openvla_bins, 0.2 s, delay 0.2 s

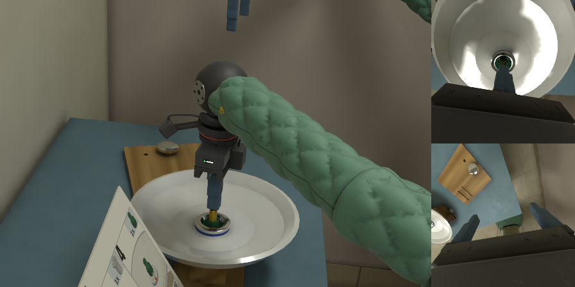R 50 -278 1506, -6 88 47, 26 -44 86, 110. L -2 98 1158, -6 88 46, 26 -43 86, 0. Camera 765, 6 -88 -47

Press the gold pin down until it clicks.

128 128 128 128 128 128 255 128 132 130 128 128 128 0
